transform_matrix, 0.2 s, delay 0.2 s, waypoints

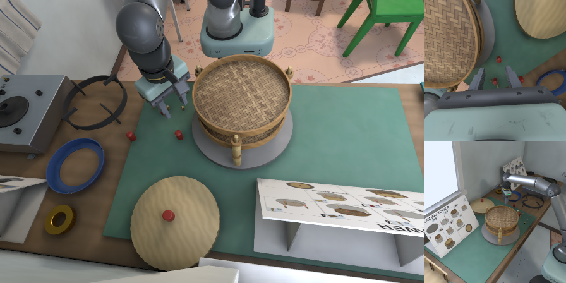R 625 -62 202, -1 0 -100, 78 -63 -1, 46. Camera 954 124 668, -45 -15 -88, -11 99 -11
matrix: 0.626 0.780 -0.005 0.625 0.780 -0.626 0.002 -0.062 -0.002 -0.005 -1.000 0.202; gripper: 0.046

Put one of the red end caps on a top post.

matrix: 0.638 0.770 -0.009 0.618 0.770 -0.638 0.003 -0.093 -0.003 -0.009 -1.000 0.112
